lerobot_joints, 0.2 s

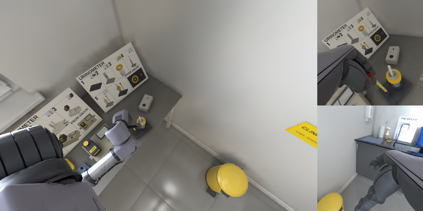R joints -50 3 125 -53 -44 112, 250 -359 257, 54 1 -84, 31 -93 19, 96, tips 15 -12 123, 26 105 124, 5 106 125, -16 106 122, -40 102 103. L joints -34 -1 125 -35 -71 78, 266 354 219, 17 -5 -98, -33 -94 -1, 4, tips 15 -36 123, 21 -54 125, 5 -56 125, -12 -42 56, -28 -40 51. Torso joints 634. Base. Head 49 64. Camera 201 47 967, 29 34 -90, 76 -65 0
{"right_j1.pos": -50.1, "right_j2.pos": 3.5, "right_j3.pos": 125.3, "right_j4.pos": -53.4, "right_j5.pos": -43.9, "right_j6.pos": 112.2, "right_grip.pos": 100, "right_thumb_x.pos": 15.0, "right_thumb_y.pos": -12.0, "right_thumb_z.pos": 123.1, "right_index_x.pos": 25.9, "right_index_y.pos": 105.4, "right_index_z.pos": 124.4, "right_middle_x.pos": 5.0, "right_middle_y.pos": 106.3, "right_middle_z.pos": 125.3, "right_ring_x.pos": -16.1, "right_ring_y.pos": 106.2, "right_ring_z.pos": 121.7, "right_little_x.pos": -39.7, "right_little_y.pos": 102.0, "right_little_z.pos": 103.2, "left_j1.pos": -33.6, "left_j2.pos": -1.5, "left_j3.pos": 125.3, "left_j4.pos": -34.8, "left_j5.pos": -71.1, "left_j6.pos": 78.3, "left_grip.pos": 4, "left_thumb_x.pos": 15.1, "left_thumb_y.pos": -36.2, "left_thumb_z.pos": 123.4, "left_index_x.pos": 21.1, "left_index_y.pos": -54.3, "left_index_z.pos": 124.8, "left_middle_x.pos": 5.0, "left_middle_y.pos": -56.0, "left_middle_z.pos": 124.7, "left_ring_x.pos": -11.7, "left_ring_y.pos": -42.3, "left_ring_z.pos": 55.5, "left_little_x.pos": -27.6, "left_little_y.pos": -39.7, "left_little_z.pos": 51.4, "t1.pos": 634.4, "forward.pos": 0.0, "left.pos": 0.0, "turn_left.pos": 0.0, "pan.pos": 49.3, "tilt.pos": 63.7}

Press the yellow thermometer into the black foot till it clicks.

{"right_j1.pos": -50.1, "right_j2.pos": 3.5, "right_j3.pos": 125.3, "right_j4.pos": -53.4, "right_j5.pos": -43.9, "right_j6.pos": 112.2, "right_grip.pos": 100, "right_thumb_x.pos": 15.0, "right_thumb_y.pos": -12.0, "right_thumb_z.pos": 123.1, "right_index_x.pos": 25.9, "right_index_y.pos": 105.4, "right_index_z.pos": 124.4, "right_middle_x.pos": 5.0, "right_middle_y.pos": 106.3, "right_middle_z.pos": 125.3, "right_ring_x.pos": -16.1, "right_ring_y.pos": 106.2, "right_ring_z.pos": 121.8, "right_little_x.pos": -39.7, "right_little_y.pos": 102.0, "right_little_z.pos": 103.2, "left_j1.pos": -34.1, "left_j2.pos": -0.4, "left_j3.pos": 124.8, "left_j4.pos": -34.2, "left_j5.pos": -70.6, "left_j6.pos": 79.5, "left_grip.pos": 0, "left_thumb_x.pos": 18.9, "left_thumb_y.pos": -63.5, "left_thumb_z.pos": 111.4, "left_index_x.pos": 20.1, "left_index_y.pos": -40.0, "left_index_z.pos": 118.5, "left_middle_x.pos": 5.0, "left_middle_y.pos": -41.8, "left_middle_z.pos": 117.3, "left_ring_x.pos": -11.6, "left_ring_y.pos": -42.3, "left_ring_z.pos": 55.5, "left_little_x.pos": -27.4, "left_little_y.pos": -39.8, "left_little_z.pos": 51.4, "t1.pos": 634.4, "forward.pos": 0.0, "left.pos": -0.1, "turn_left.pos": 0.0, "pan.pos": 49.3, "tilt.pos": 63.7}
